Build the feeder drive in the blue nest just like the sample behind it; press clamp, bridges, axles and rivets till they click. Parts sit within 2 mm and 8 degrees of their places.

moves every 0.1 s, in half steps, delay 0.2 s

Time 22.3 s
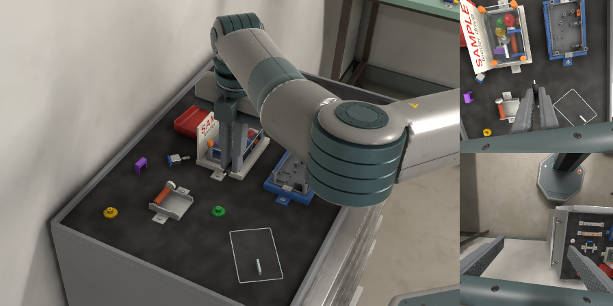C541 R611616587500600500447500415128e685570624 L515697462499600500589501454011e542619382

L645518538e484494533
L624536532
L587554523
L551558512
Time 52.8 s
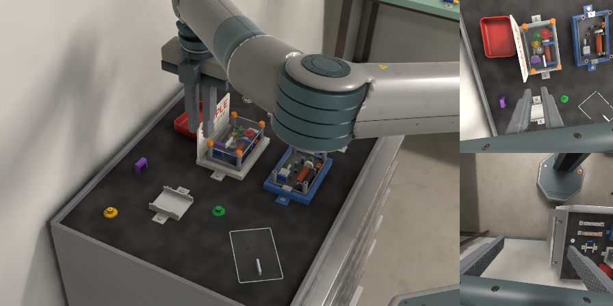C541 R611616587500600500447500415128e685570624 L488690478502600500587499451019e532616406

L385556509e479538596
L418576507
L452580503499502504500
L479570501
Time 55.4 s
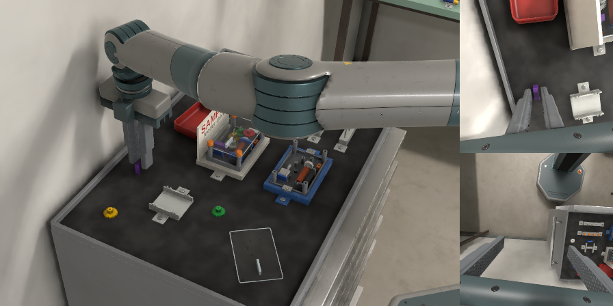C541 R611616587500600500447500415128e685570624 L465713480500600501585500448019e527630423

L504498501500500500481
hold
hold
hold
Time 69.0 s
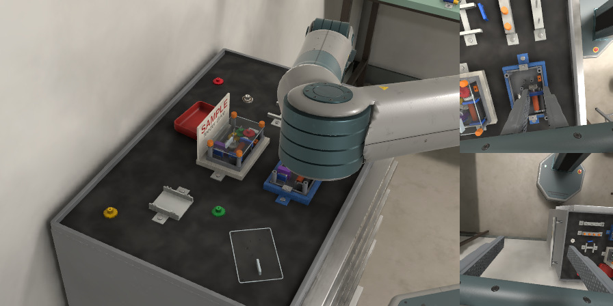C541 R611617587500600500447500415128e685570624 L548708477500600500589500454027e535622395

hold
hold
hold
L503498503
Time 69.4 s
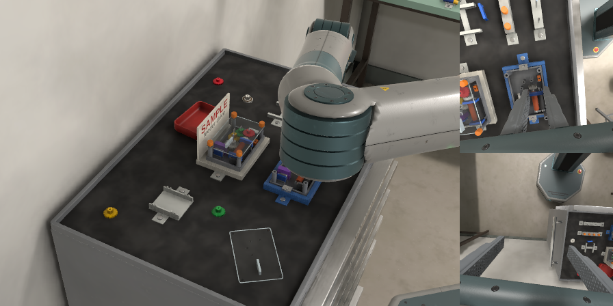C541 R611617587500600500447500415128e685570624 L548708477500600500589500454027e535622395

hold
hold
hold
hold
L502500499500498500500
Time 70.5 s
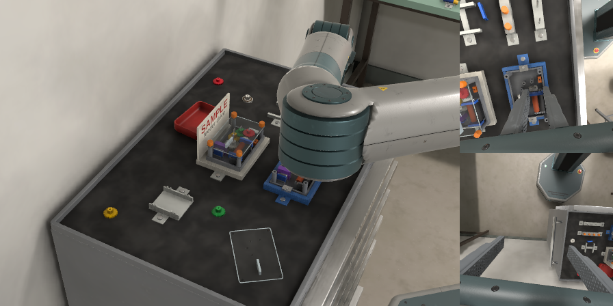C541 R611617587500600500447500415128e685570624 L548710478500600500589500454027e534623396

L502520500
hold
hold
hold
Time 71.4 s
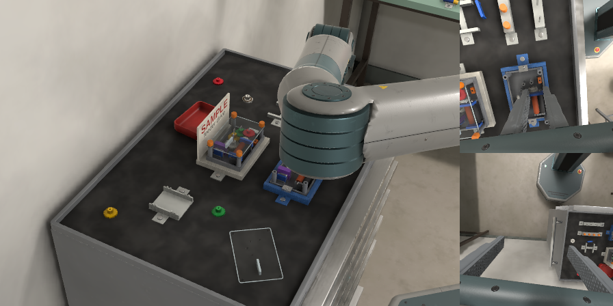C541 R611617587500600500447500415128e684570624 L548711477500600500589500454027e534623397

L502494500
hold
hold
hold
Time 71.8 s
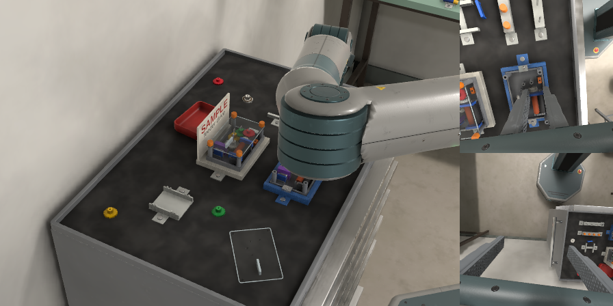C541 R611617587500600500447500415128e685570624 L548711477500600500589500454027e534623396

L502494500502500500510
L502494500502500500506
hold
hold
L502488499
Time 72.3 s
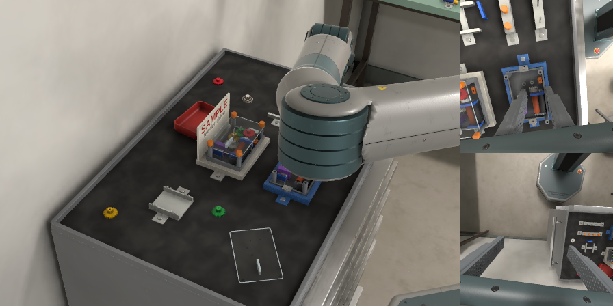C541 R611616587500600500447500415128e685570624 L548710478500600501589500454033e535622396

L502468500
L504448519500498502483
L504436550498494501500
L506444592498492500500e471458600
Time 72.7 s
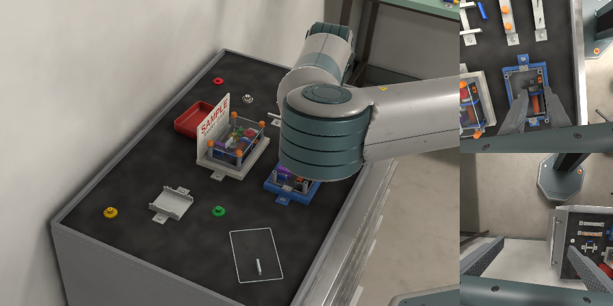C541 R611617587500600500447500415128e685570624 L548708478500600501589500454019e535621396

L506464627498488500500e466462640
L507484650500486500500
L508494661500486500500
L509504657502486500500
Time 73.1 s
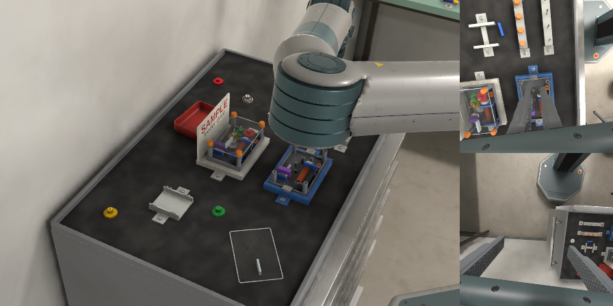C541 R611616587500600500447500415128e685570624 L548700492500600500591500459016e530615414

L510514644502486500500
L509530613
L505546573502492500500e500528584
L501552537e499528545
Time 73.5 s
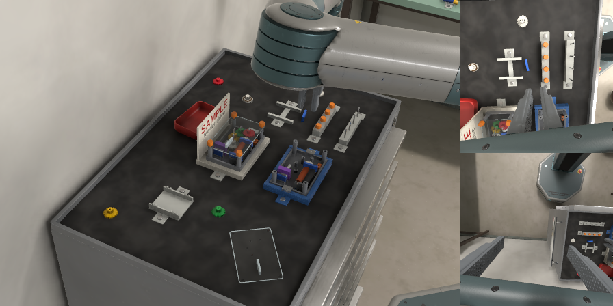C541 R611617587500600500447500415128e685570624 L549701517500600499594499466016e528616439

L499548512
L500534500
hold
hold
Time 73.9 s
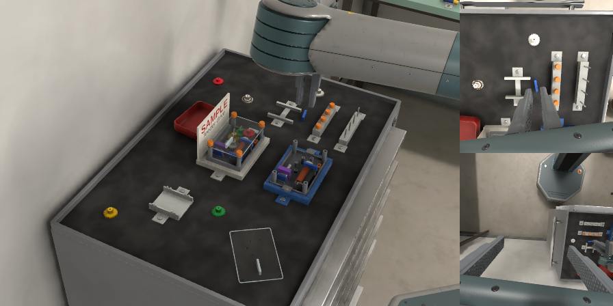C541 R611617587500600500447500415128e685570624 L549708524501600499595499469016e528619445

L502500499
hold
hold
hold
hold
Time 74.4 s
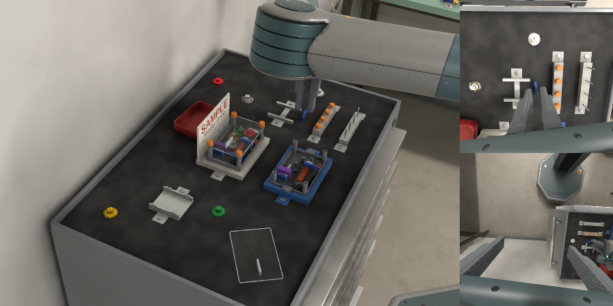C541 R611617587500600500447500415128e685570624 L549710524500600500595500468016e528620445

hold
L501500496
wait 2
L501508496
L501518496
L501526496
L501528496
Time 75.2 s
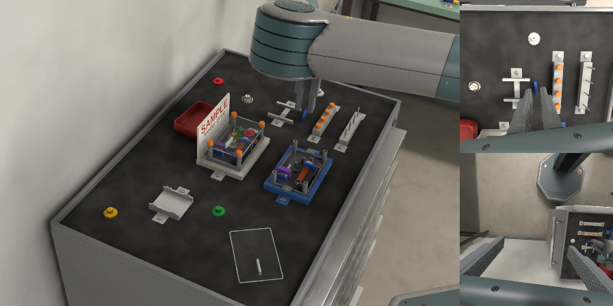C541 R611617587500600500447500415128e685570624 L549711524500600500595500468016e527621444

L501522496
L500514498
hold
hold
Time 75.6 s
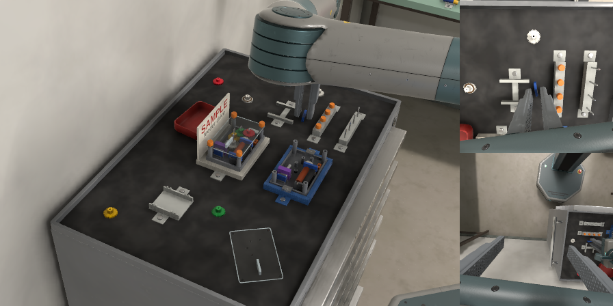C541 R611617587500600500447500415128e685570624 L549715523500600500595500468016e527623445

hold
L502498499500500500484
hold
hold
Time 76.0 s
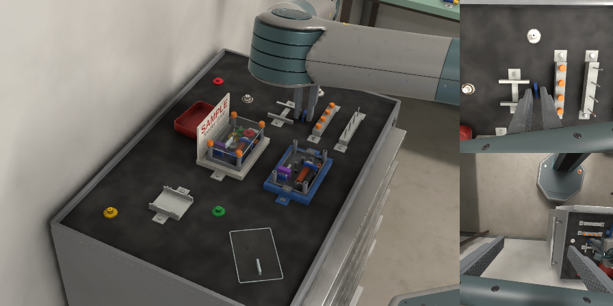C541 R611617587500600500447500415128e685570624 L549716523500600500595500468008e527624445

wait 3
L500476498
L501448496500502502500
L499412487501510502500
L499392471500524500500
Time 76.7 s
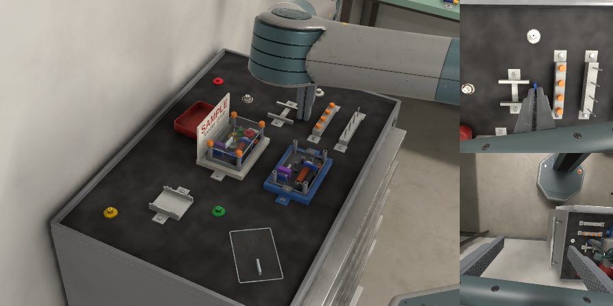C541 R611617587500600500447500415128e685570624 L549714523500600500595500468004e527622444

L493402436500554500500e504446425
L489428403499584498500e504466398
L483462376498606500500e506488374
L481482366498614500500e510506365
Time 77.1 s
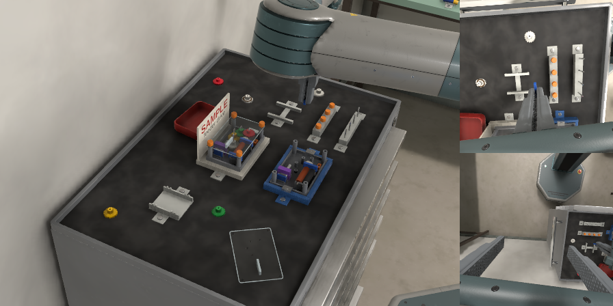C541 R611617587500600500447500415128e685570624 L549699518499600500588501453004e528614434

L480494363498618500500e517514362
L482498364498618500500e524518358
L481498366498620500500e532522360
L483500366498620500500e540524362
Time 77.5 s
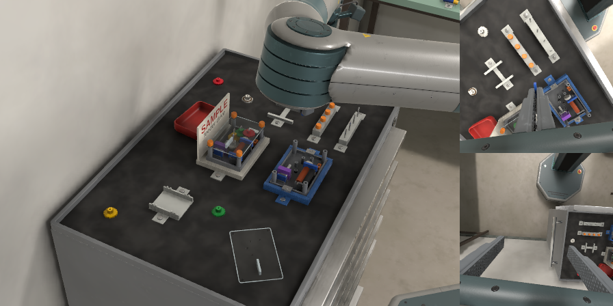C541 R611617587500600500447500415128e685570624 L545696497500600501543501410004e531615411

L482510370498614500500e546526371
L486524381498604500500
L490542413498578501500
L494552447498548501500
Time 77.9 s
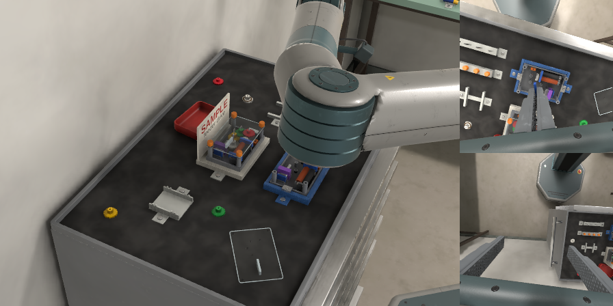C541 R611617587500600500447500415128e685570624 L542697476500600501480501402004e538619389

L497552477
L500544492
L502528499500504500500
hold
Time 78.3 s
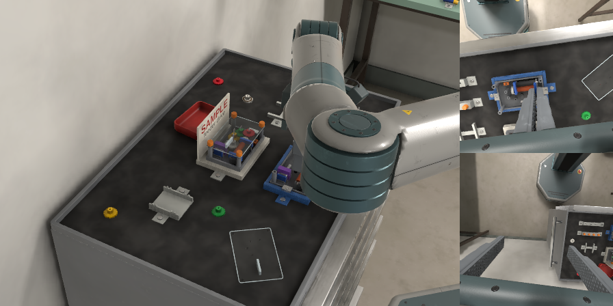C541 R611616587500600500447500415128e685570624 L541705467500600500454500411004e540624383

hold
hold
hold
hold
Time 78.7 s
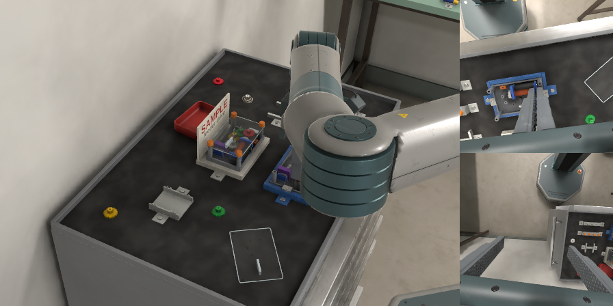C541 R611617587500600500447500415128e685570624 L541707467500600500453500412004e540625383

hold
hold
L501498502
hold
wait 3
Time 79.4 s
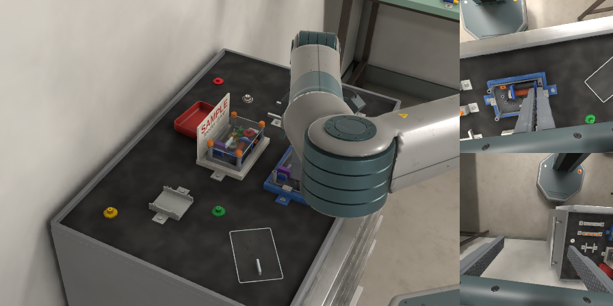C541 R611617587500600500447500415128e685570624 L541707467500600500453500412004e540625384

L502502499
L502510499
L502518499
L502520500
L502520500
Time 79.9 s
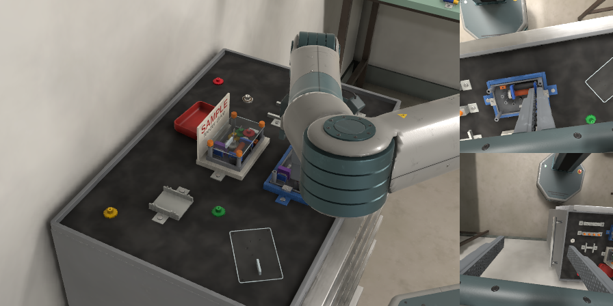C541 R611617587500600500447500415128e685570624 L541709467500600500453500412004e540625384

L502518500
L502520500
hold
L502520499
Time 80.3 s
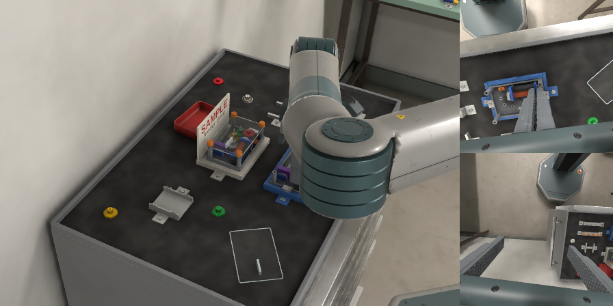C541 R611616587500600500447500415128e685570624 L541710467500600500453500412004e540626384

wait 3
L502512500
L502504500
L502498500
L502496500
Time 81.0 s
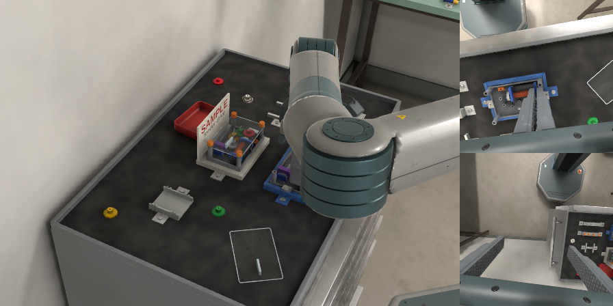C541 R611617587500600500447500415128e684570624 L541711467500600500453500412004e540626384

L502494500
hold
hold
L502494500500500500510
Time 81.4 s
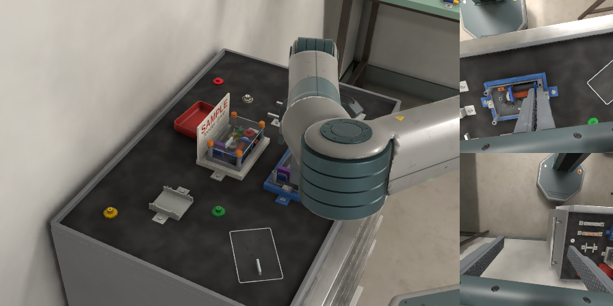C541 R610617587500600500447500415128e685570624 L541711467500600500453500412004e540626384

L502494500500500500508
hold
hold
L504496499
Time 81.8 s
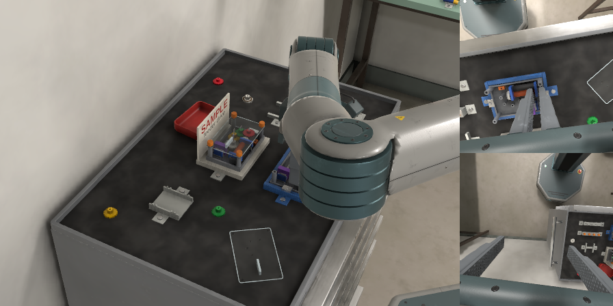C541 R611616587500600500447500415128e685570624 L541710467500600500453500412012e540626384

L504476499e500484500
L507454504
L519428523
L537420550
L560436583500498500500
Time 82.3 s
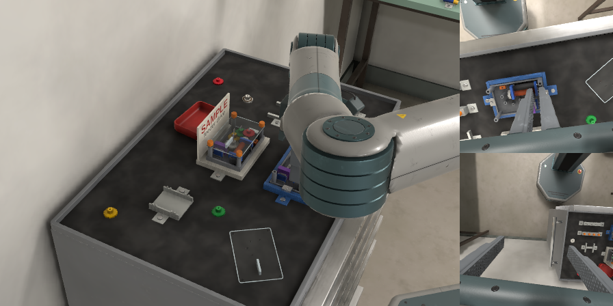C541 R610616587500600500447500415128e685570624 L541706467500600500453500412012e540623384

L578462612e451460634
L590486627e448466662
L595496632e454472678
L594502628e466480675
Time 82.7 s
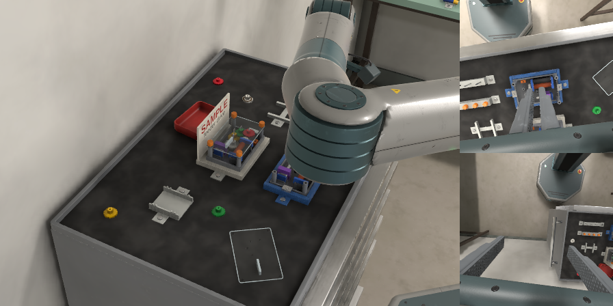C541 R611616587500600500447500415128e685570624 L550697480500600500454500411012e533617402

L587508616e477496663
L565526586502498500500e486510626
L542540554
L521546524
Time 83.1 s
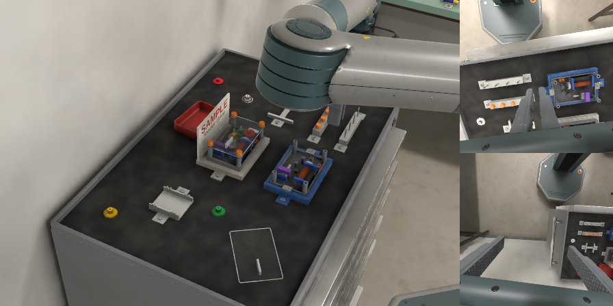C541 R611617587500600500447500415128e685570624 L564697501500600499454499411012e528614428

L509540506
L502526499
hold
L502504499
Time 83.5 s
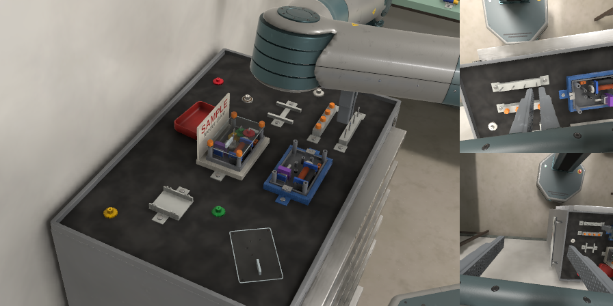C541 R611617587500600500447500415128e685570624 L568704506500600500455500411012e527619434

hold
hold
hold
hold
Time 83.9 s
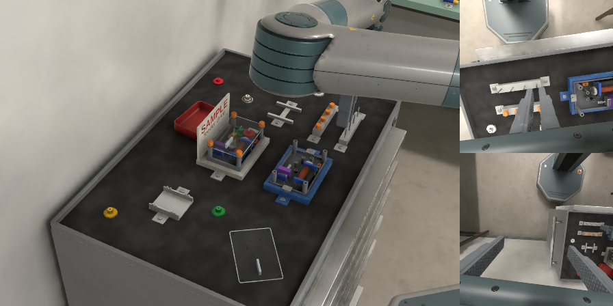C541 R611617587500600500447500415128e685570624 L568705506500600500455500411012e527619434

hold
L501498496
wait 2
L500500498
L500500498
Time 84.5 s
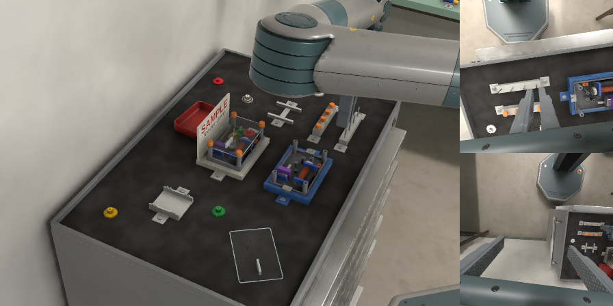C541 R611617587500600500447500415128e685570624 L568705506500600500455500411012e527619433

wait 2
L501506496
L501514496
L503520497
L503522497
L502518499
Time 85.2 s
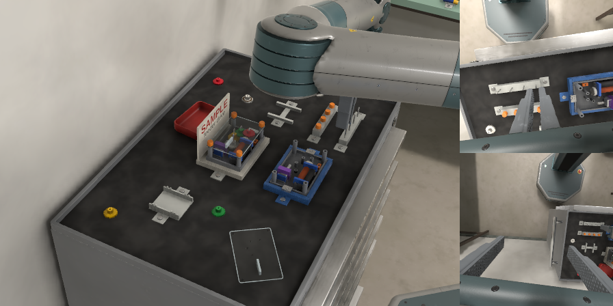C541 R611617587500600500447500415128e685570624 L568707505500600500455500411012e527621433

L502514499
hold
L500502498
hold
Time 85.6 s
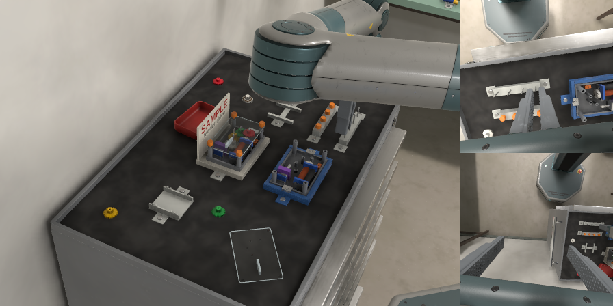C541 R611617587500600500447500415128e685570624 L568710505500600500455500411012e527623434

L500498498500500500488
hold
hold
hold
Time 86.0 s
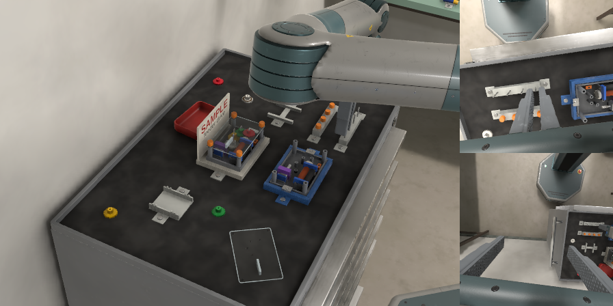C541 R611617587500600500447500415128e685570624 L568710505500600500455500411002e527623433

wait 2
L502476499
L501450496
L496414493e508442483
L486394482
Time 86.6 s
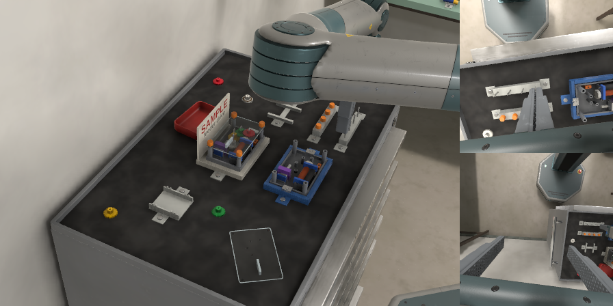C541 R611617587500600500447500415128e685570624 L567707505500600500455500411001e527621433

L456406454
L422438423
L395470398e523504347
L383492387e530520345
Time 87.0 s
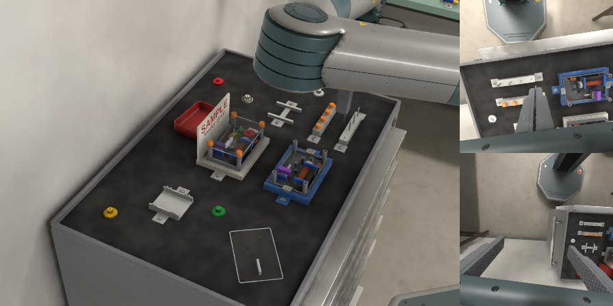C541 R611617587500600500447500415128e685570624 L562693500500600500454500411001e529613422

L390516393e532528370
L409540410e528538396
L439558440e517536440
L469564468e506536477
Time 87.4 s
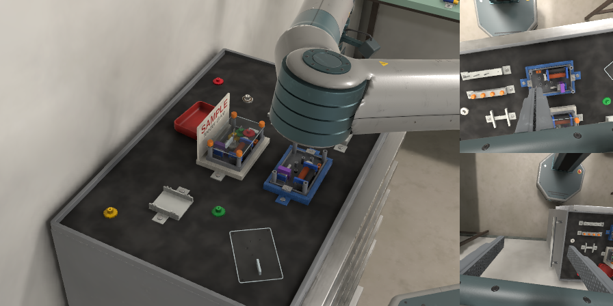C541 R611616587500600500447500415128e685570624 L544694483501600501455501411001e534616399

L488556489
L499544498
L502526500
hold
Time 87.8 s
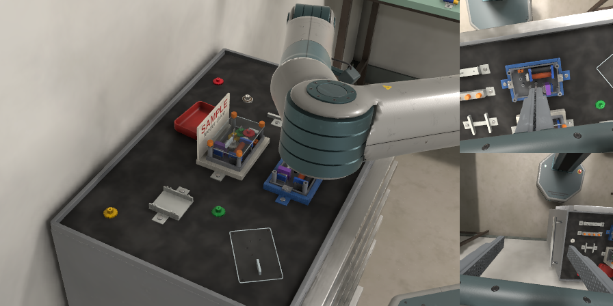C541 R611617587500600500447500415128e685570624 L540704479500600500455500411001e535622395

L504504499
hold
hold
hold
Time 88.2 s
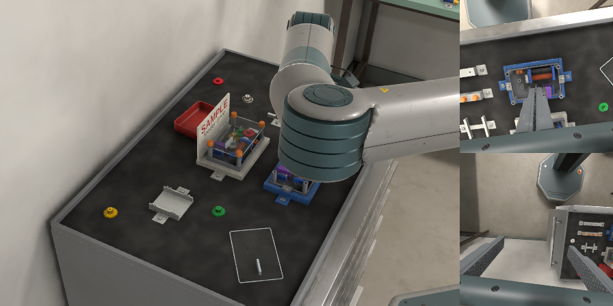C541 R611617587500600500447500415128e685570624 L540706479500600500455500411001e535622395

hold
hold
L502498500
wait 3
L502500500
L502504500
L502506500
L500508500
L500508500
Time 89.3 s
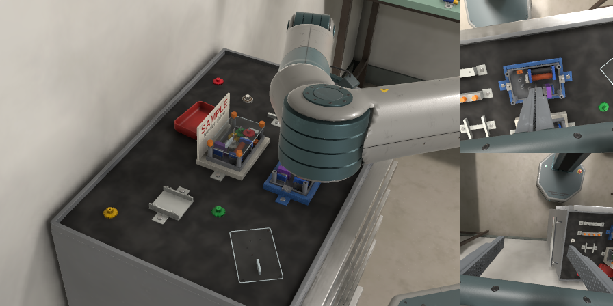C541 R611617587500600500447500415128e685570624 L540706479500600500455500411001e535623396

L502508499
L502506499
hold
hold
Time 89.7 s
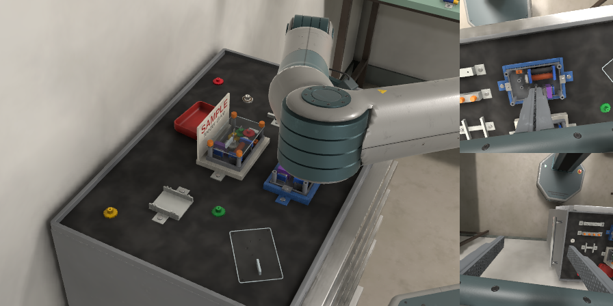C541 R611617587500600500447500415128e685570624 L539707479500600500455500411001e534623396

hold
L502500499
L502494499
L502492499
L502488499
hold
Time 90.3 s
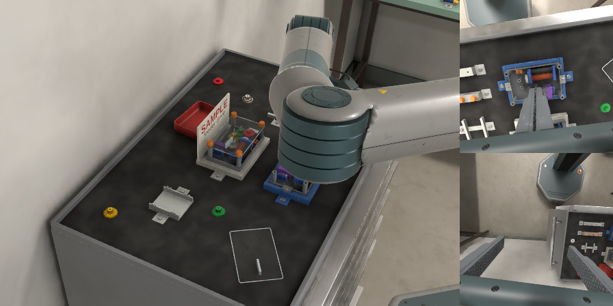C541 R611617587500600500447500415128e685570624 L539707479500600500455500411001e534623396

hold
hold
hold
L502500500
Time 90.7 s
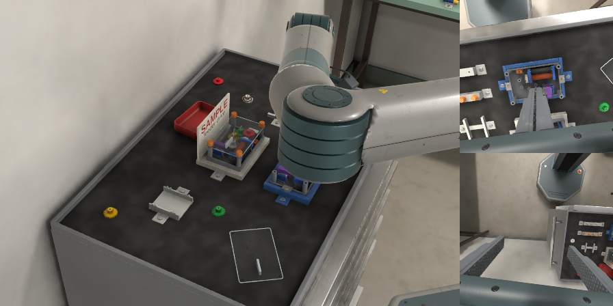C541 R611617587500600500447500415128e685570624 L539706479500600500455500411001e535623396

hold
L502502499
L502502499
L502506499
L502506499
L502508499
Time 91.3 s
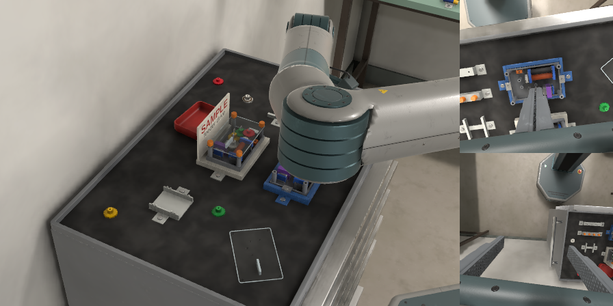C541 R611617587500600500447500415128e685570624 L539706479500600500455500411001e535623396

L502506499
hold
hold
hold
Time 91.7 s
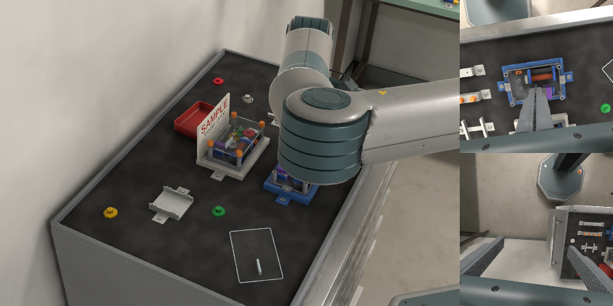C541 R611617587500600500447500415128e685570624 L540708479500600500455500411001e534624396

hold
L502504500
L502510500
L502514500
L502518499
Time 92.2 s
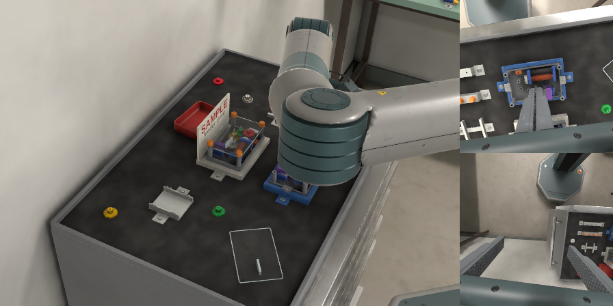C541 R611617587500600500447500415128e685570624 L540708479500600500455500411001e534624396

L502520499
hold
hold
hold
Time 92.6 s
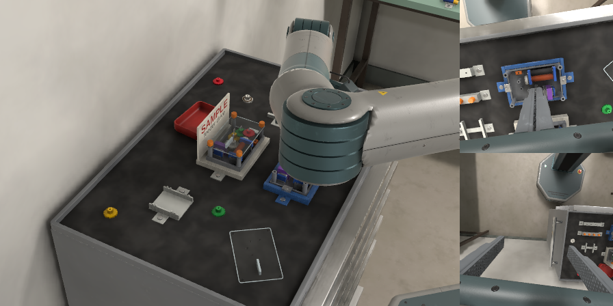C541 R611617587500600500447500415128e685570624 L540709479500600500455500411002e534624396

L502510499
L502502499
L502498499
L502494499
hold
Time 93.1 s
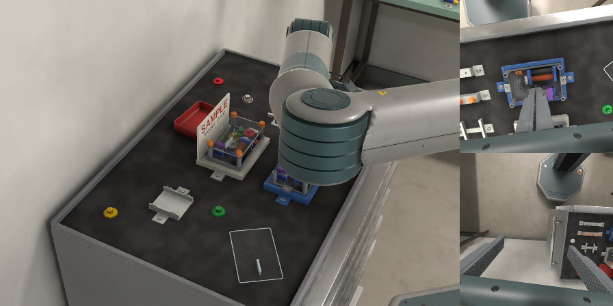C541 R611617587500600500447500415128e685570624 L540709479500600500454500411001e534625396

hold
hold
L502494500500500500511
hold
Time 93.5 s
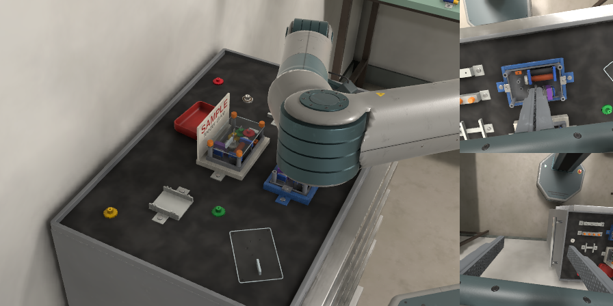C541 R611617587500600500447500415128e685570623 L540709479500600500455500411001e534625396

L502494499
hold
L502486499
L502466500e501476504
